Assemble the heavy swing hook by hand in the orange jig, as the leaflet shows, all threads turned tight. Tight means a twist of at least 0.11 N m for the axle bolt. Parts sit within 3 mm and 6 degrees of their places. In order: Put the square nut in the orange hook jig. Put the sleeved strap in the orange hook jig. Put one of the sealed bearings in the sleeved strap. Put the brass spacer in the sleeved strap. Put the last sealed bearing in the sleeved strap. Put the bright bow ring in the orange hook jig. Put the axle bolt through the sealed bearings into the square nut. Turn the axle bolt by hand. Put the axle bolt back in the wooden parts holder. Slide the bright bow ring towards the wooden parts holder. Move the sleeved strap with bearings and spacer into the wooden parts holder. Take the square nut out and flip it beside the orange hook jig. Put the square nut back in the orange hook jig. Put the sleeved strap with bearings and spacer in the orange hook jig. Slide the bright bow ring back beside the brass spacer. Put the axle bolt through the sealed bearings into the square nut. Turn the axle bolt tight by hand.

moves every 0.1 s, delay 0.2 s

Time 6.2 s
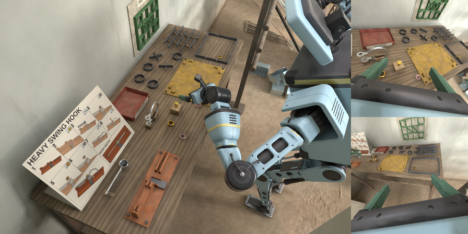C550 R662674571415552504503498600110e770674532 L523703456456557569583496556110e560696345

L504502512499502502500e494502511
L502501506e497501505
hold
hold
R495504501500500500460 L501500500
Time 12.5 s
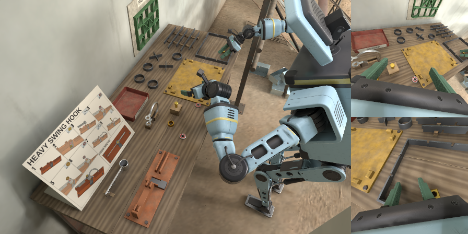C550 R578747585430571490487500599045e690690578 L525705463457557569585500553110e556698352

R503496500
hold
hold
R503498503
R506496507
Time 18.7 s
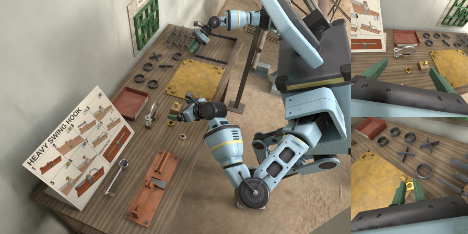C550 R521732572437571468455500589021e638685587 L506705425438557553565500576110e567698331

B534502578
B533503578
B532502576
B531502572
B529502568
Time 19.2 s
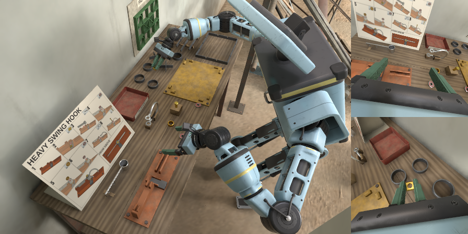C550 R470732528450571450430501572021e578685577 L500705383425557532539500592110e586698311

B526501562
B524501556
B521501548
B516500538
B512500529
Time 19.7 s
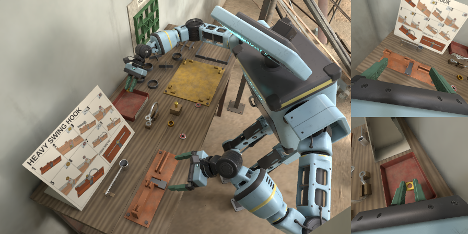C550 R440732483463571440415500553021e531685555 L504705350419557513516500599110e606698300

B508500520
B504500510
hold
hold
hold
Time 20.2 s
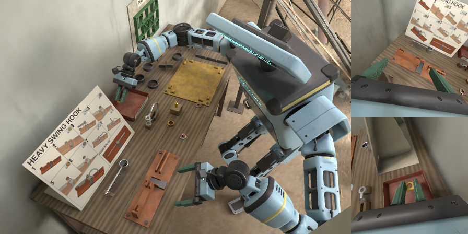C550 R433732466468571437411500546021e515685543 L507705338418557507508500600110e615698297

hold
hold
R500494500
R501487499
R506478492
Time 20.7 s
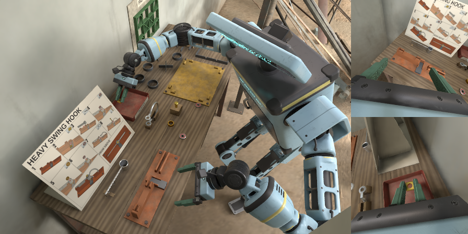C550 R433732467468571437411500546021e515685543 L507705339418557507508500600110e614698297

R513474484
R523481472500499500500
R531491462500498500500
R534497458
R535499458500499500500
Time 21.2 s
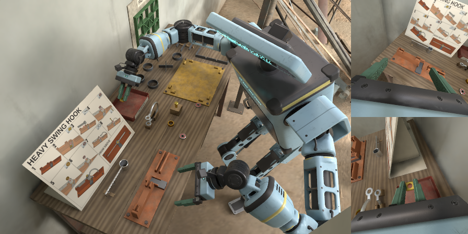C550 R441722457468571437411500545021e515681544 L507705339418557507508500600110e614698297

R535500458500498500500e492497489
R533499457e489497484
R532500456500499499500e487500479
R531500455500499499500e486503475
R528500454499498500500e485504470
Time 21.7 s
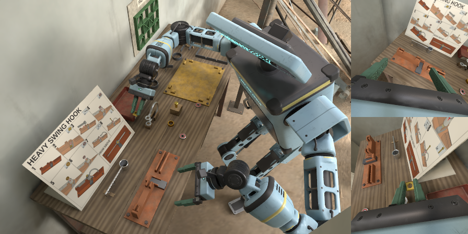C550 R460721433469571436410500543021e511680539 L507705339418557507508500600110e614698297

R527500453e485504466
R525500452500499500500e485504461
R523500451e486504457
R521500450500499500500e488503453
R519499449
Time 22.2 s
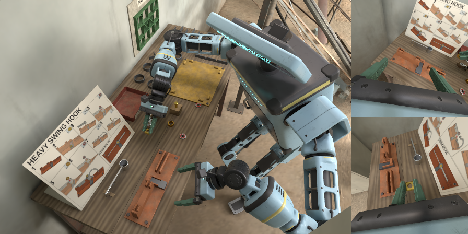C550 R475721407471570435409500541021e503682521 L507705339418557507508500600110e614698297

R517500449500499501500
R516500448500498501500
R515501448e501501450
R515503450499499500500e504500451
R514512454499499500500
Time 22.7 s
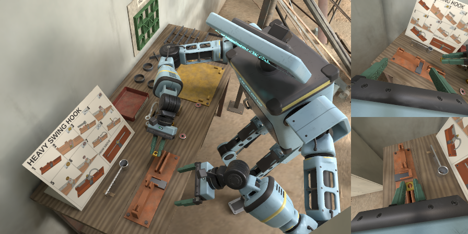C550 R484721379473571435408500539021e499685494 L507705339418557507508500600110e614698297

R512522461
R508528474
R504529487
R501524496
R500516499
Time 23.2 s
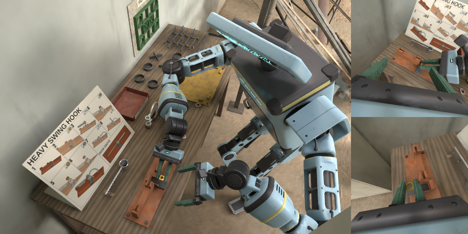C550 R491732358473570434407500538021e503689472 L507705339418557507508500600110e614698297

R500508500
hold
hold
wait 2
R498501501
R497503503
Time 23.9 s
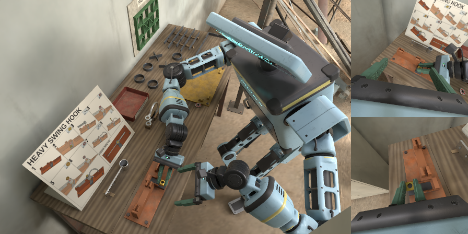C550 R491738357473570434407500538021e505694470 L507705339418557507508500600110e614698297

R496506504501500500500
R496507504
R497508503
R498508502
R499506501
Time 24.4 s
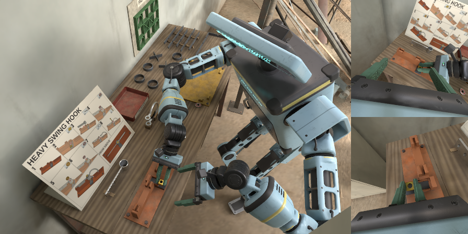C550 R489740359473571434407500538021e504695471 L507705339418557507508500600110e614698297

R499505501
R500503500
R500501500500500500510
R500501500500500500506
hold
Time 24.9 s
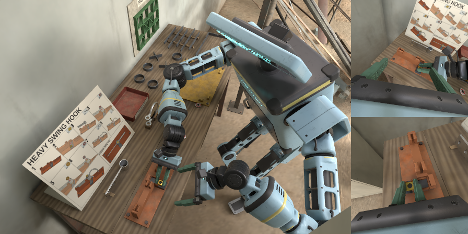C550 R489743359473570434407500538021e505696472 L507705339418557507508500600110e614698297

hold
hold
R501496500e498494499
R501492500
R503491499
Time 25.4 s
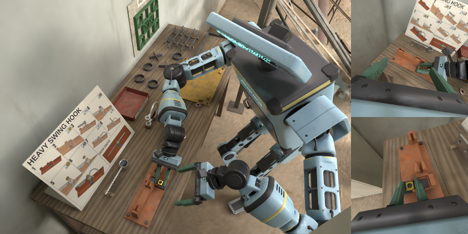C550 R489743359473570434407500538027e505697472 L507705339418557507508500600110e614698297

R506492497
R513495494
R517499493
R517502495
R514503497
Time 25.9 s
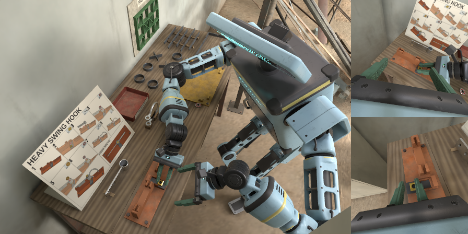C550 R492739358473570434407500538027e504694471 L507705339418557507508500600110e614698297

R510506498
R505509498
R500508500
R495504502
R487501505
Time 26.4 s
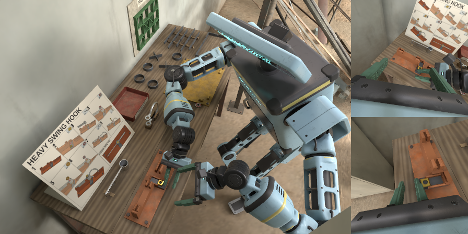C550 R498742356473570434407500538027e506697469 L507705339418557507508500600110e614698297

R482500507
R482500507
R486500506
R490500505
R492500503
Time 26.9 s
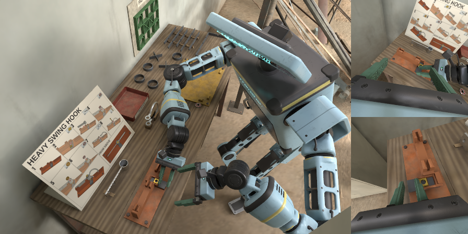C550 R492743359473570434407500538027e505697472 L507705339418557507508500600110e614698297

hold
R498500501
hold
hold
hold
R499496503
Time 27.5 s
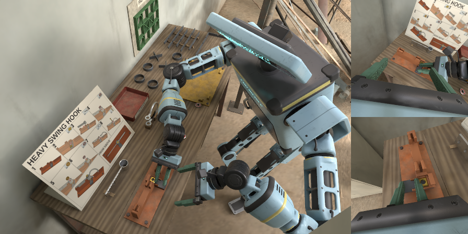C550 R489743360474570434407500537026e504696473 L507705339418557507508500600110e614698297

R499491507e496491506
R498483513
R493478519500501501530
R481477523498501501500
R470480522497500501500
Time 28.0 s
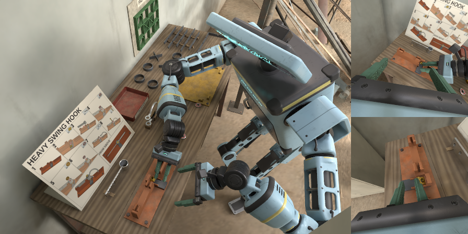C550 R488737364473570434407500537028e503693476 L507705339418557507508500600110e615698297

R461486519496500502500
R455493517495500502500
R453496516495500502500e498496515
R454496516495500502500e498495511
R456497514495501502500
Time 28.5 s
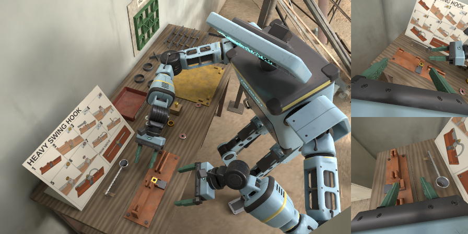C550 R469729375471564429407500538056e500689488 L507705339418557507508500600110e614698297

R459500511496501502500
R469506503497500501500
R478511496498500501500
R487513493
R494509494
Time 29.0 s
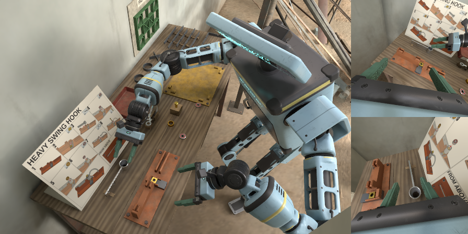C550 R448730380469558425408500538056e500690490 L507705339418557507508500600110e614698297

R498504496
hold
hold
R500503497
R499506495
R498510491
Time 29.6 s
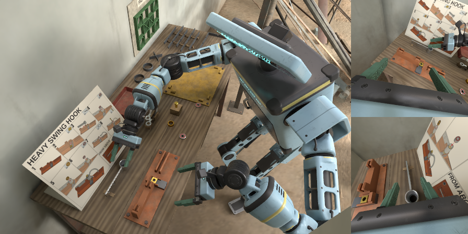C550 R445733377469558425408500538056e501692485 L507705339418557507508500600110e614698297

R497513489499500500500
R497514487
R496514489
R496512490
R496512491
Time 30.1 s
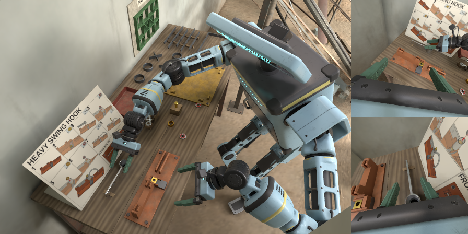C550 R444739372469557424407500538056e503696478 L507705339418557507508500600110e614698297

R497510492
R498506495
hold
hold
R500500500500500500460
